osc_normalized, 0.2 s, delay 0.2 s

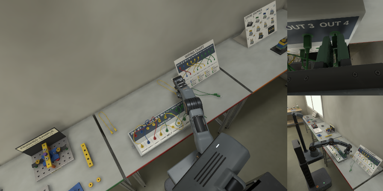R 531 -264 74, -50 -5 -87, 12 -99 -1, 12. Base. Camera -36 318 1287, 55 -22 -81, -53 -83 -13

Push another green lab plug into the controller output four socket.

[0.000, 0.000, -0.014, 0.000, 0.000, 0.000, 1.00, 0.000, 0.000, 0.000]
